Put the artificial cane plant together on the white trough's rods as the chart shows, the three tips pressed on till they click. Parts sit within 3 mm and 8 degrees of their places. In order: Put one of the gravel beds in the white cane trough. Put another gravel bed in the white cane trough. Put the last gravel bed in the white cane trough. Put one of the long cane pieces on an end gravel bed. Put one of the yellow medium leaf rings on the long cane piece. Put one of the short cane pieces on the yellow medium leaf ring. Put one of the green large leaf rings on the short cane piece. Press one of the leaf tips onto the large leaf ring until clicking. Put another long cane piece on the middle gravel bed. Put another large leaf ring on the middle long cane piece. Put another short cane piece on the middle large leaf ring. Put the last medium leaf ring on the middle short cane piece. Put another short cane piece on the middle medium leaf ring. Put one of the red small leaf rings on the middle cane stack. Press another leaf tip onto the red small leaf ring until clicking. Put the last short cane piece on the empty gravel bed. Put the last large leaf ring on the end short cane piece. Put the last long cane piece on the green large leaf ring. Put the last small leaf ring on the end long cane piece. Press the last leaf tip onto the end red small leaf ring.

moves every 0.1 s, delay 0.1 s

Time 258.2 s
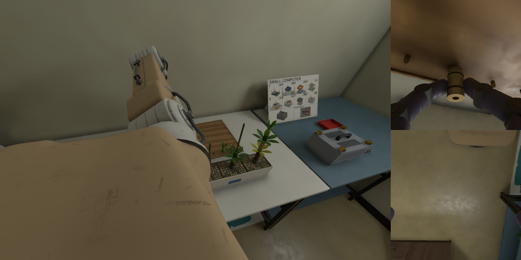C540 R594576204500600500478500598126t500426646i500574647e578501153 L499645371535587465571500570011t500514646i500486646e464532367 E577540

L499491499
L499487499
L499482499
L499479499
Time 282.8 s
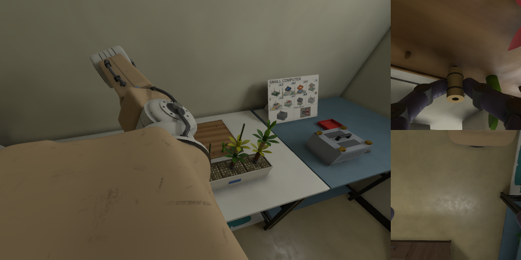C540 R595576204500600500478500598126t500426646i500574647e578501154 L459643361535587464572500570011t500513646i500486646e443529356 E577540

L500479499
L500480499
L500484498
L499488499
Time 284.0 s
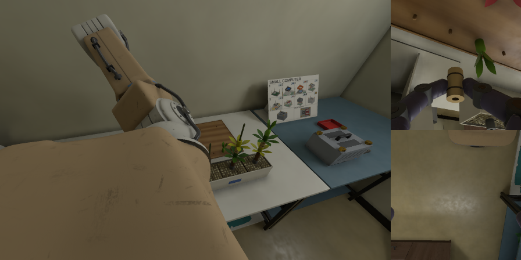C540 R595576204500600500478500598126t500426646i500574647e578501154 L463621362534587464573500569011t500513646i500486646e444510350 E577540

L536457515499505499500e515477497
L541460516499505499500
L542461517499505499500
L542461517500506499500
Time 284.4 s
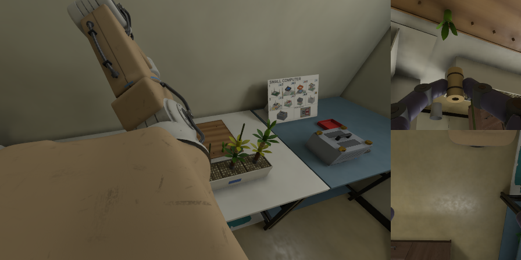C540 R594576204500600500478500598126t500426646i500574647e578501154 L479604369531587462577500563011t500513646i500486646e451501349 E577540

L542461517500506499500
L543461514500506499500
L544463509499505499500
L545463500499505499500
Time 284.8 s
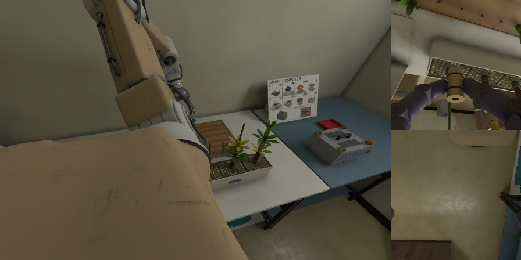C540 R594576204500600500478500598126t500426646i500574647e577501154 L499587375527587459583500556011t500513646i500486646e460496350 E577540

L545465490500506499500
L545467480500506499500
L544470474500506499500
L543471471500505499500
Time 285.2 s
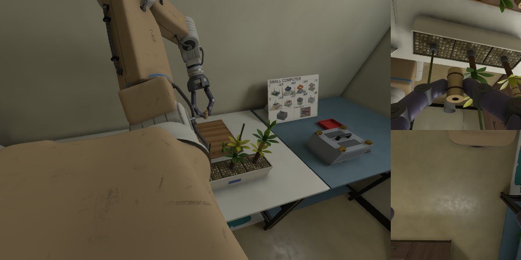C540 R594576204500600500478500598126t500426646i500574647e577501154 L515576368524587457587500549011t500513646i500486646e466490348 E577540

L542472470500505499500
L542472470499505499500
L540473469499505499500e512500504
L532477467e506502504
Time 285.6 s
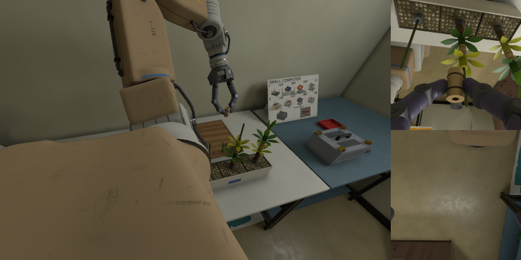C540 R594576204500600500478500598126t500426646i500574647e577501154 L533565356521587455591500542011t500513646i500486646e471488347 E577540

L522483466499501499500e500503503
L514492470e499504504
L509501478e500506506
L504503488e501505505
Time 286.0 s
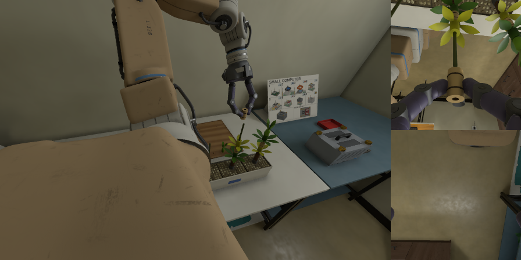C540 R594576204500600500478500598126t500426646i500574647e577501154 L540562344520587455591500541011t500513646i500486646e470489348 E577540

Le501503503
hold
L499498499
hold
L499499499
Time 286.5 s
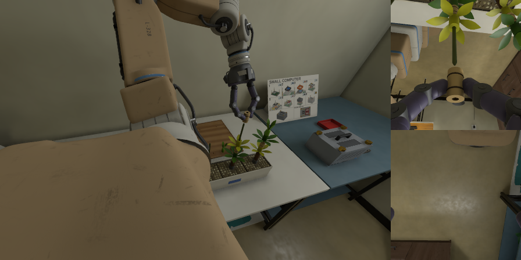C540 R594576204500600500478500598126t500426646i500574647e577501154 L541562343521586454591500542011t500513646i500486646e470490348 E577540

L499501499
L499503499
L498504499
L498506498
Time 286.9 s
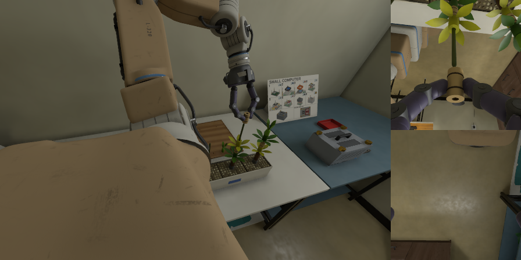C540 R594576204500600500478500598126t500426646i500574647e577501154 L541564344521586454591500542011t500513646i500486646e470490349 E577540

L499508498
L499510498
L499512499
L499517499501500500500
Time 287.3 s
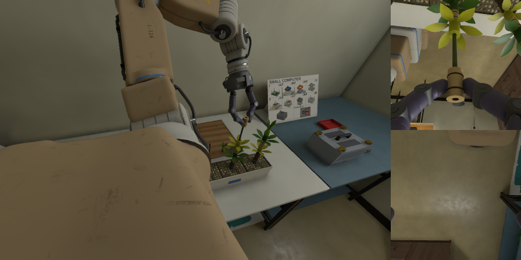C540 R594576204500600500478500598126t500426646i500574647e577501154 L541568343521586454591500541011t500513646i500486646e470492351 E577540

L499521499
L499524498
L499524498
L499521499
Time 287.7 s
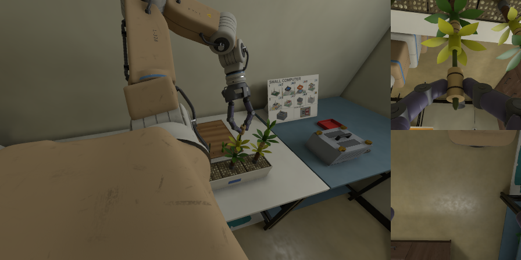C540 R594576204500600500478500598126t500426646i500574647e577501154 L541580343521587454591500541011t500513646i500486646e472496354 E577540

L499516499
L499510499
L499506498
hold
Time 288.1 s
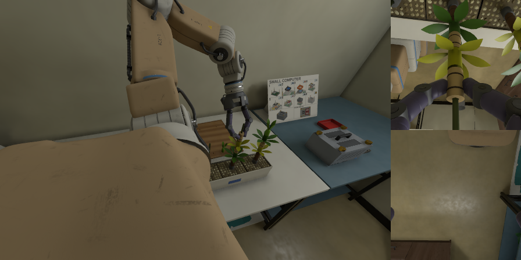C540 R594576204500600500478500598126t500426646i500574647e577501154 L541584343521587455591500541011t500513646i500486646e473498357 E577540

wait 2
Lt500493497i500511496
L499499499t500500499i500501500
Lt500502500i500498500
Lt500504500i500496500
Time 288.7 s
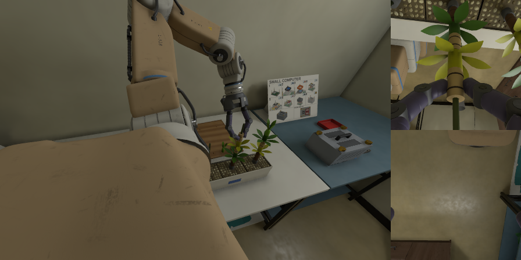C540 R594576204500600500478500598126t500426646i500574647e577501154 L541584343521587455591500541013t500515646i500485646e474498357 E577540

hold
hold
Lt500501500
Lt500501500i500499500
L497494502t500504500i500496500
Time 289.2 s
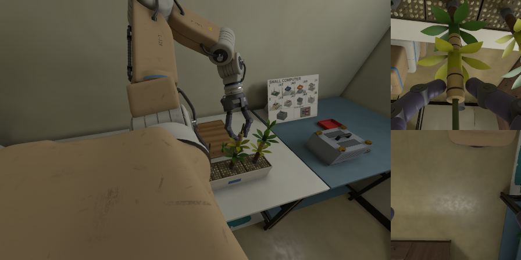C540 R594576204500600500478500598126t500426646i500574647e577501154 L541585343521587455591500541020t500519646i500482646e473498357 E577540

L494488509
L489483520t500503500
L484482531
L477491537500498500500
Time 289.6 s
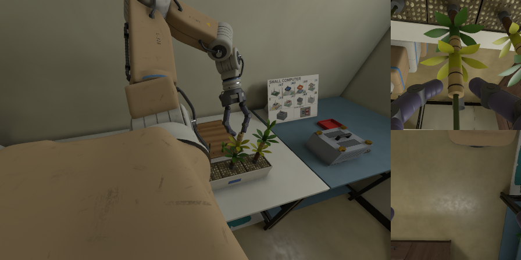C540 R594576204500600500478500598126t500426646i500574647e577501154 L537579352521587455591500542028t500523646i500478646e472496354 E577540

L470507538500494500500
L464521534500491500500
L461528530500489501500
L459531528500487501500
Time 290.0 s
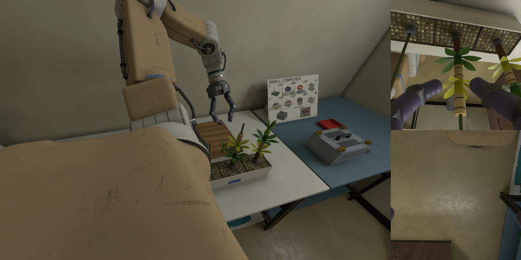C540 R594576204500600500478500598126t500426646i500574647e577501154 L525584365526586456587500550028t500523646i500478646e467499355 E577540

L459531527501486501500
L460531526501486501500
L460531527501486501500
L459531527501486500500
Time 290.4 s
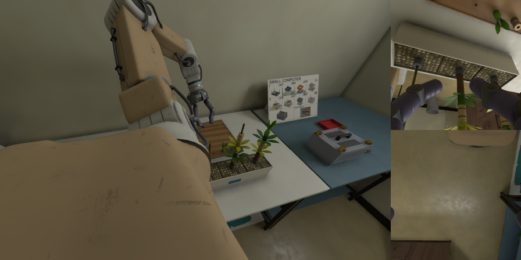C540 R594576204500600500478500598126t500426646i500574647e578501153 L509598377533586462575500566028t500523646i500478646e460506357 E577540

L458531527501486500500
L457530524501486501500
L454528519501486501500
L449525513501485500500
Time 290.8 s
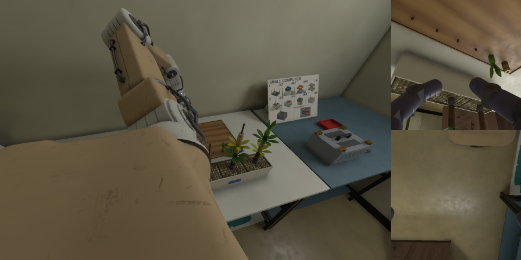C540 R594576204500600500478500598126t500426646i500574647e578501153 L490613390541586470558500581028t500523646i500478646e454516359 E577540

L447520506501485500500
L443516500501485501500
L441513494501486501500
L445513490500487501500
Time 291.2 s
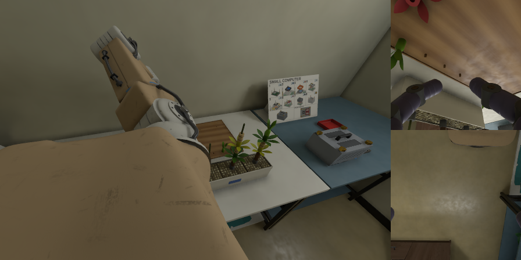C540 R594576204500600500478500598126t500426646i500574647e578501153 L470620391546586479542500591028t500523646i500478646e443522354 E577540

L452515489500488501500
L466519490500490501500
L485522493
L498518495
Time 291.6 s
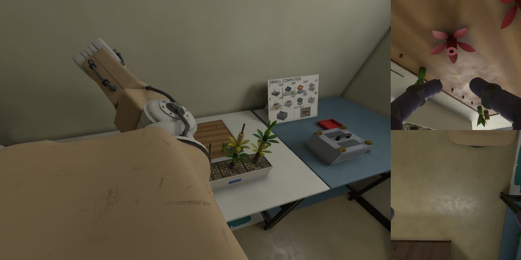C540 R595576204500600500478500598126t500426646i500574647e578501154 L454627388548586486528500596028t500523646i500478646e436529351 E577540

L502508498
L500501499501499500500
hold
hold
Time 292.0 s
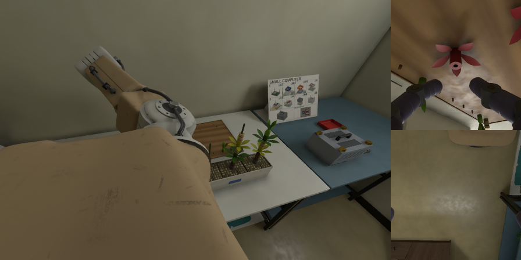C540 R595576204500600500478500598126t500426646i500574647e578501154 L454631388548587487527500596028t500523646i500478646e436530350 E577540

hold
L503505498
L507512497
L510519496
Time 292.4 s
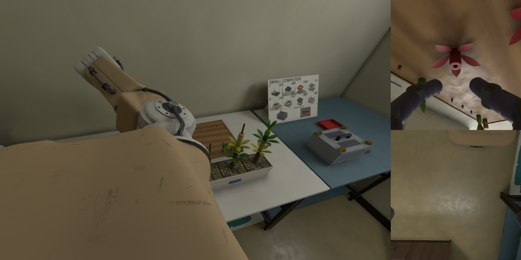C540 R595576204500600500478500598126t500426646i500574647e578501154 L455633387548587487527500596028t500523646i500478646e436532351 E577540

L511522496
L509521496t500496499i500506498
L506517497t500501500i500501500
L503511498t500495499i500508498
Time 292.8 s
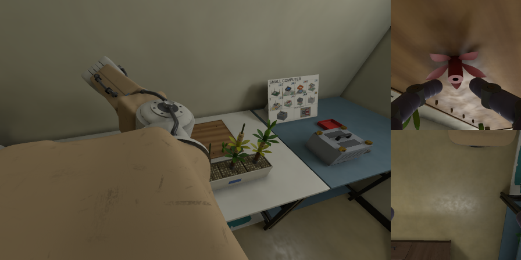C540 R595576204500600500478500598126t500426646i500574647e578501154 L459643386549586487527500596023t500521645i500481645e437539352 E577540

L501505499t500501501i500498501
L499501499t500495499i500506499
Lt500501501i500497502
Li500497501
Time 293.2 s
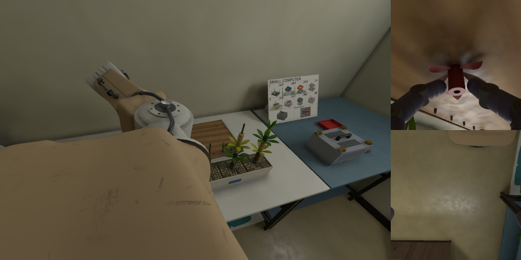C540 R595576204500600500478500598126t500426646i500574647e578501154 L459645386548587487527500596018t500518645i500483646e437540353 E577540

Lt500497501i500503501
hold
Lt500495500
Lt500495500i500505500
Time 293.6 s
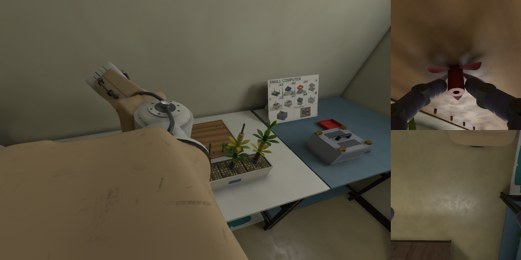C540 R595576204500600500478500598126t500426646i500574647e578501154 L459645386548587487527500596015t500516646i500485647e437540353 E577540

Lt500497499i500505498
Lt500492496i500514494
Lt500487494i500521490
Lt500485493i500522489
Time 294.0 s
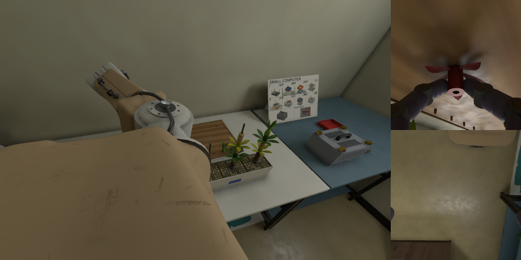C540 R595576204500600500478500598126t500426646i500574647e578501154 L459645386548587487527500596012t500515646i500486646e437540353 E577540

Li500522490
L500496499
L500493499
L499489498
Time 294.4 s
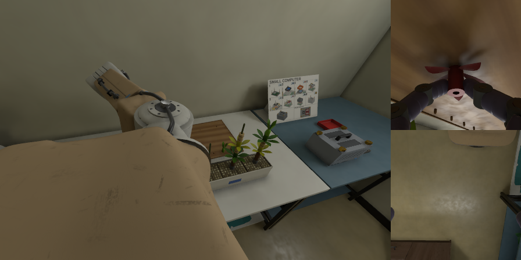C540 R595576204500600500478500598126t500426646i500574647e578501154 L460644386548587487527500596011t500514645i500487646e437539353 E577540

L499485498
L500481499
L500479499
L500481499
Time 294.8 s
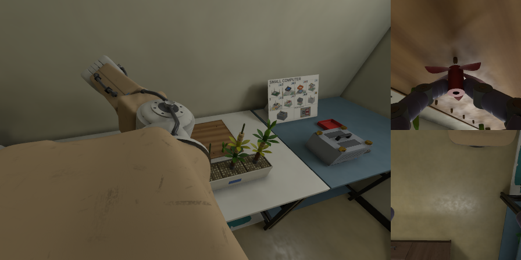C540 R595576204500600500478500598126t500426646i500574647e578501154 L460638386548587487527500596011t500514645i500487646e436533351 E577540

L499485499
L499491499
hold
hold
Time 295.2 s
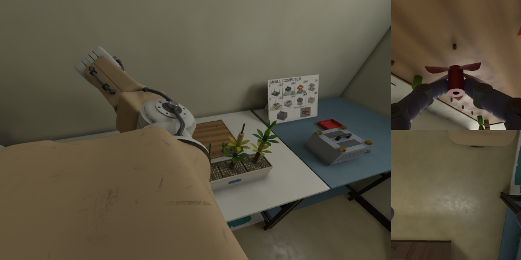C540 R595576204500600500478500598126t500426646i500574647e578501154 L459634386548587487527500596011t500514645i500487646e436530351 E577540

hold
L501487498
L504474497500501500500
L511463495
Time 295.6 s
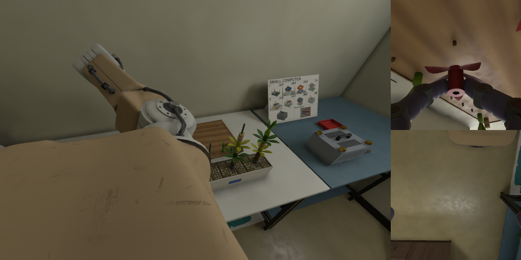C540 R595576204500600500478500598126t500426646i500574647e578501153 L460629386548587487527500596011t500514645i500487646e436526350 E577540

L520458492500502500500
L532460489500504499500
L541464486499505499500e505474491
L546467483499505499500
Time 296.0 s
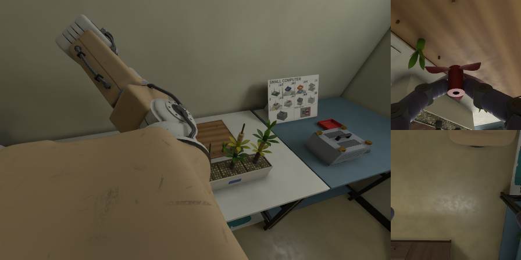C540 R595576204500600500478500598126t500426646i500574647e578501154 L475611381547587484532500595011t500514645i500487646e438512346 E577540

L545468482499506499500
L545466481500507499500
L544466481500509499500
L542464481499510499500
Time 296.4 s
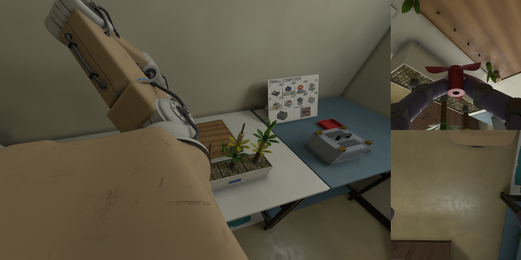C540 R594576204500600500478500598126t500426646i500574647e578501154 L491600374545587480541500591011t500514645i500487646e441503342 E577540

L542463481499511499500
L540461482500513499500
L539459483500515499500
L539458486499517499500e521489507
